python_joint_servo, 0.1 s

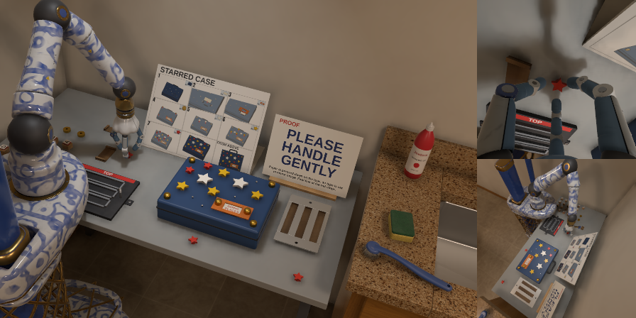R joints -17 47 -36 120 55 32 42, 437 -88 35, 0 1 -100, -21 -98 -1, 40, tips 0 -28 147, 24 14 147, -25 14 147. Torso joints 581. Base. Camera -899 -744 1215, 76 15 -63, 26 -96 9
arm.servo_j([-0.300, 0.816, -0.633, 2.096, 0.964, 0.559, 0.731])
arm.gripper.move(0.040)
arm.move_thumb(0.000, -0.028, 0.147)
arm.move_index(0.024, 0.014, 0.147)
arm.move_middle(-0.025, 0.014, 0.147)
torso.move(0.581)
base.move(0.000, 0.000, 0.000)

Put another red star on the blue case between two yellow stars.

arm.servo_j([-0.292, 0.818, -0.627, 2.097, 0.969, 0.554, 0.723])
arm.gripper.move(0.038)
arm.move_thumb(0.000, -0.025, 0.147)
arm.move_index(0.021, 0.013, 0.147)
arm.move_middle(-0.022, 0.012, 0.147)
